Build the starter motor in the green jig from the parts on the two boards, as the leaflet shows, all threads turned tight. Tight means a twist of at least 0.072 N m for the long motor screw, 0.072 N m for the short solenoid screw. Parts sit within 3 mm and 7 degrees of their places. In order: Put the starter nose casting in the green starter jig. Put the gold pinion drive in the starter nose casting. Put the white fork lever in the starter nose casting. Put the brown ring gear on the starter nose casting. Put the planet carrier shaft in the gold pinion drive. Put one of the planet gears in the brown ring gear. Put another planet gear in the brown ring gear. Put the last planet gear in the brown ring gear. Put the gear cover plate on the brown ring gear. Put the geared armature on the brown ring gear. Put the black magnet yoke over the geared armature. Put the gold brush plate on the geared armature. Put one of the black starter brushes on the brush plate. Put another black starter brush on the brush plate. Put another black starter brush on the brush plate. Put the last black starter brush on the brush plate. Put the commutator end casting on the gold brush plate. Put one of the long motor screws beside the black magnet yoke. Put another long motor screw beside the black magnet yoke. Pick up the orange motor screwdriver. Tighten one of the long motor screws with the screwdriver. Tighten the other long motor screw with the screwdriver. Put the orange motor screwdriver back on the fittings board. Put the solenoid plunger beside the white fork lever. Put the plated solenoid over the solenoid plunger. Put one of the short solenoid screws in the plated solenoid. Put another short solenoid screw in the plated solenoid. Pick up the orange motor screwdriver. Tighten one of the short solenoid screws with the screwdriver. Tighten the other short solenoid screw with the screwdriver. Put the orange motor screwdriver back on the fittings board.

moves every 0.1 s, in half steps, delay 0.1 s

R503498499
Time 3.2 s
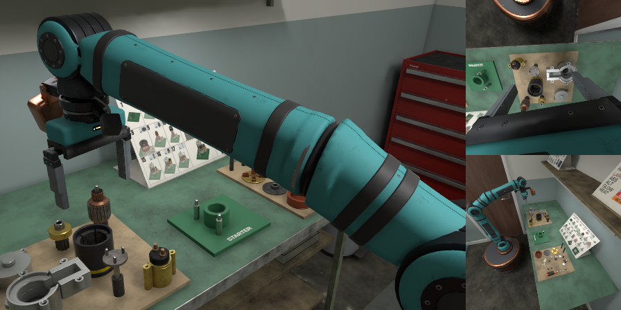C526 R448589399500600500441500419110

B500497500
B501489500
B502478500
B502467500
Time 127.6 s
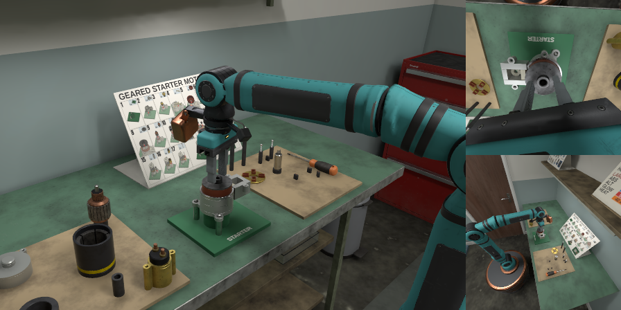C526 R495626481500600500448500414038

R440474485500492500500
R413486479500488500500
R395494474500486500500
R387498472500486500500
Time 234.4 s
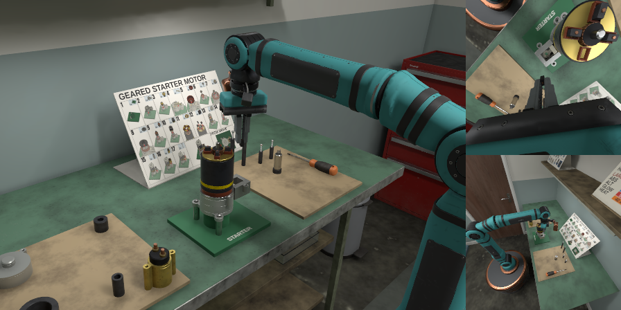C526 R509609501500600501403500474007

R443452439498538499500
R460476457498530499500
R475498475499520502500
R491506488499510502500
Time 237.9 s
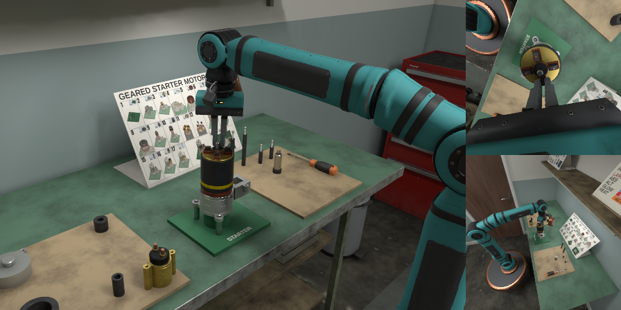C526 R496607488500600500400500502016

R503498499
hold
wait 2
R501484498
R499470497
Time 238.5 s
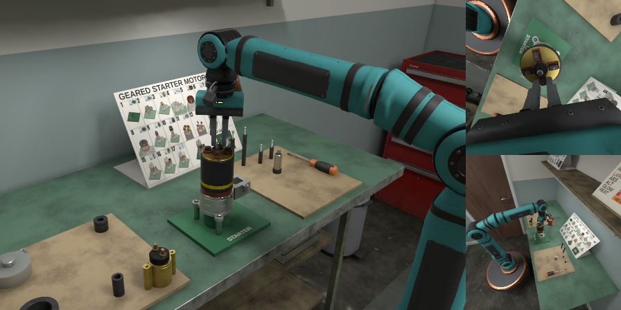C526 R496607488500600500400500502014

R490452492
R475444484
R449458467500492500500
R423484453500486500500
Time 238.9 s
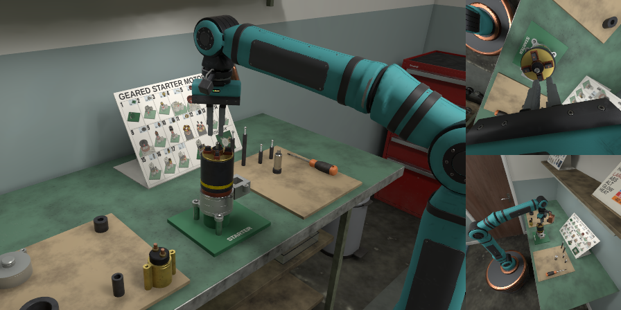C526 R493599486500600500400500502014

R404512442500482500500
R396530440500482500536
R395538437500482500500
R397542438499484502500
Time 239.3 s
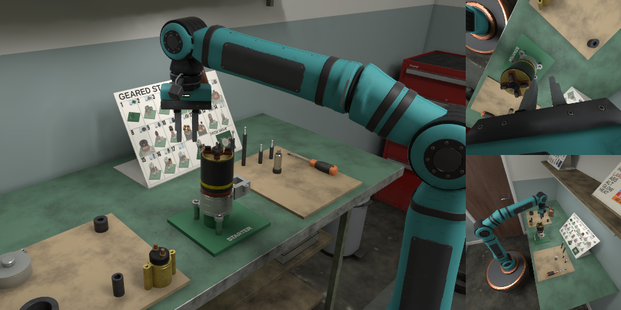C526 R475601476500600501400500491035

R397542438499484502500
R397542438499484502500
R395542437499482502500
R394542439499484502500
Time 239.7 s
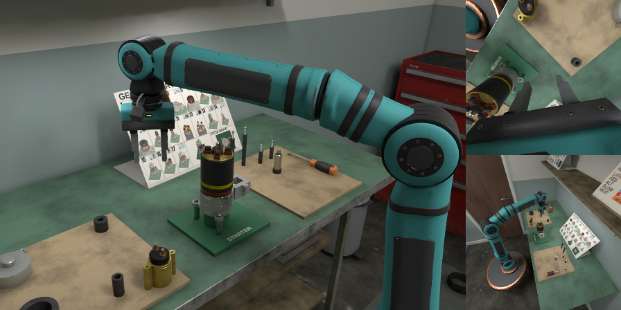C526 R455609465500600501402500480050

R396542440499486502500
R396542440499488502500
R397540438499490502500
R397540438499492502500
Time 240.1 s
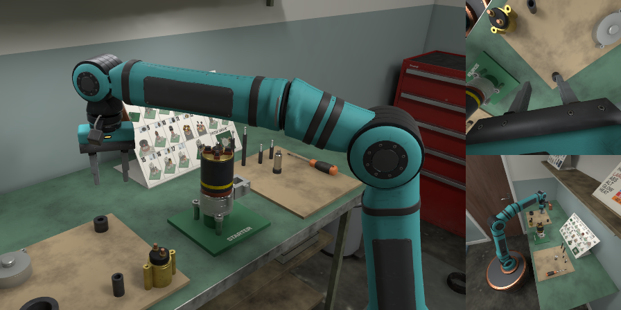C526 R435618453500600501404500471050

R396540440499492502500
R396540440499492502500
R398542441500492500500
R398542441500492500500
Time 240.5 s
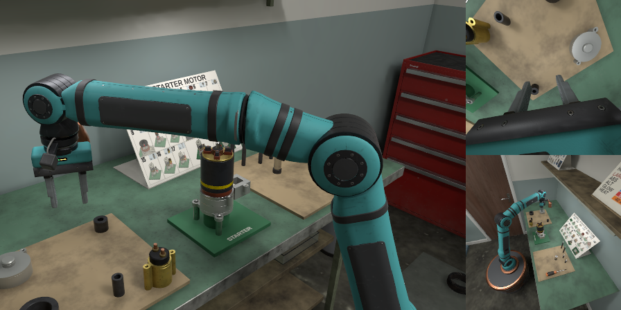C526 R416626442500600501406500466050

R398542441499492502500
R399544442497492501500
R412552449497492501500
R429560459499492502500
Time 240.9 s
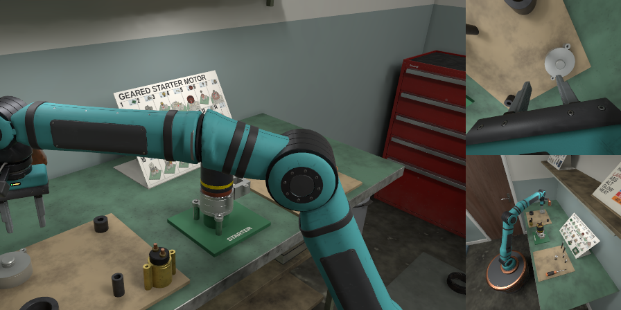C526 R396634431501600500408501461050

R457552474
R480538487
R497520498499498502500
hold
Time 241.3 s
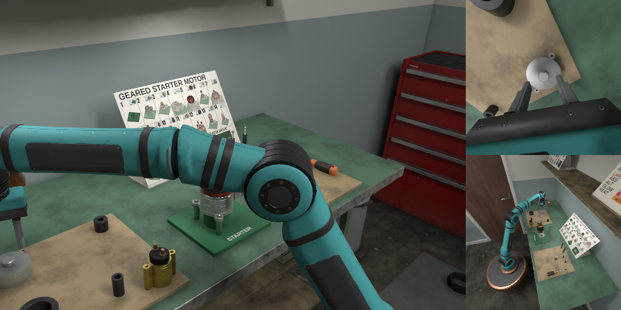C526 R388644426500600500409500458050

R503500499500500500500
R503496499
hold
R502496501
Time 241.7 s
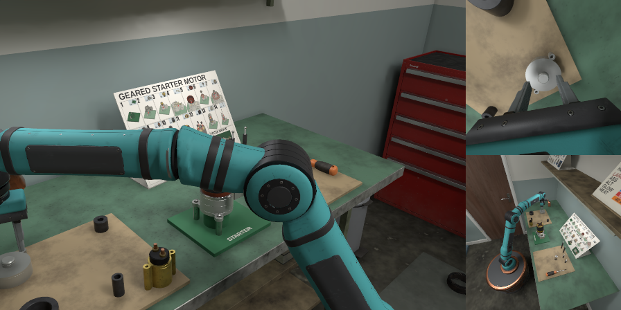C526 R388645426500600500409500458050

hold
hold
R503496502
hold
hold
R502496501
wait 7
R504504500500500500493
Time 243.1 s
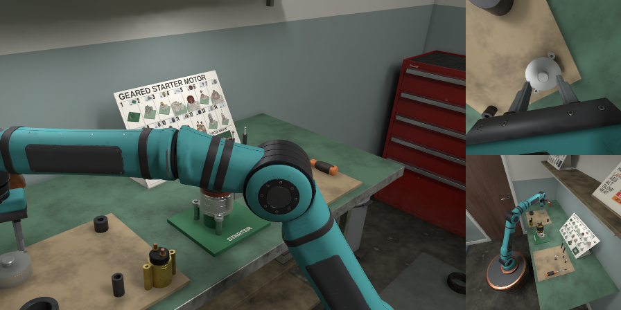C526 R388644426500600500409500458050

R504512500
R503524502
R502532501
R502530501
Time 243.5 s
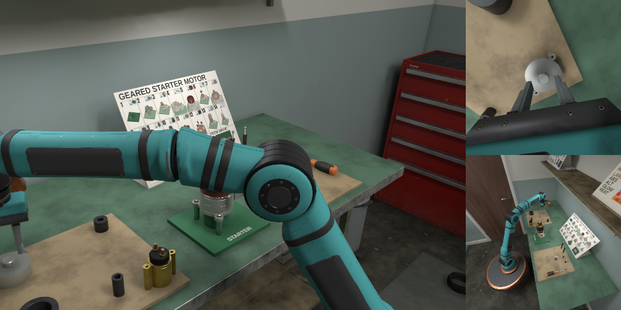C526 R388647426500600500409500458043

R503520499
R503508499499500502500
hold
hold
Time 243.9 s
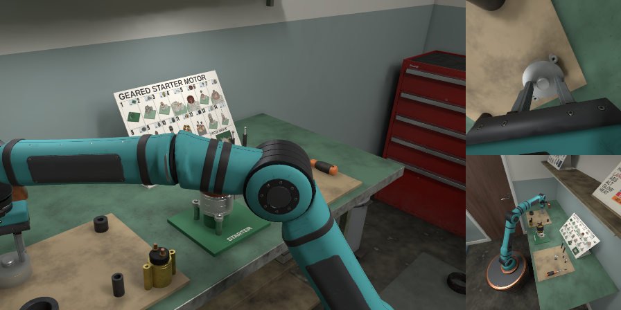C526 R388652426500600500409500458043

R503496502500500500470
hold
hold
hold
